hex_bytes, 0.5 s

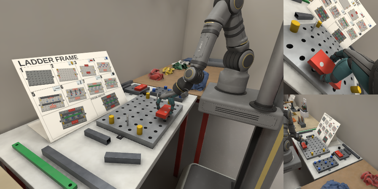R 123 342 658, 0 100 0, -86 0 50, 44, tips 14 10 105, 20 67 105, 6 67 105. Base. Camera 388, 1 37 93, 100 -3 0

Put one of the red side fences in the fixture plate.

7DF80D89D7E67E87FFA32800800800800800800800800800800800800
